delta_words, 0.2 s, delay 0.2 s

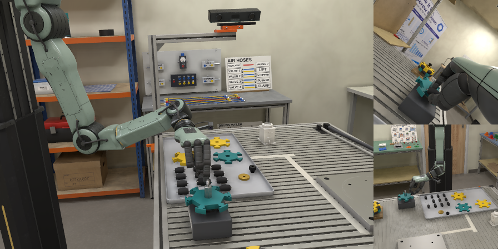R 32 403 776, 10 85 -51, 20 -52 -83, 6, tips 20 38 148, 21 73 150, 8 54 76, -13 52 67. Base. Camera 517, -1 30 95, 100 4 0

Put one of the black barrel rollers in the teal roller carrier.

R right 1 down 6 near 1 tipaway 0 close 6t501510497i502490497m500500500r500500500 B500500500
